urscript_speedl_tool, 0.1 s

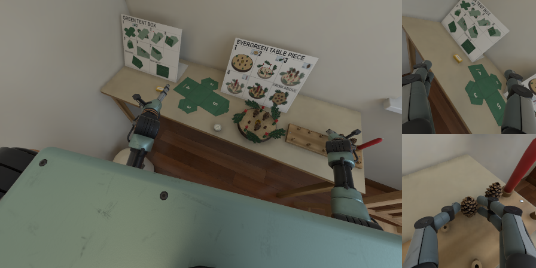R 694 672 328, 67 56 49, 59 0 -81, 29, tips 0 -24 145, 12 22 147, -12 23 147. L -211 524 463, -12 38 92, 83 -47 30, 126, tips 0 75 145, 12 -74 147, -12 -74 147. Base. Camera 735, 0 89 46, 100 0 0

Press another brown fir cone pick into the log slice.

speedl(in_tool([0.000, 0.000, 0.000, 0.00, 0.00, 0.00]), a=5) # right
rq_move(201) # right
set_thumb([0.000, -0.024, 0.001]) # right
set_index([0.000, -0.012, 0.000]) # right
set_middle([0.000, 0.000, 0.000]) # right
speedl(in_tool([0.000, 0.000, 0.000, 0.00, 0.00, 0.00]), a=5) # left
rq_move(0) # left
set_thumb([0.000, 0.000, 0.000]) # left
set_index([0.000, 0.000, 0.000]) # left
set_middle([0.000, 0.000, 0.000]) # left
set_base([0.000, 0.000, 0.00])
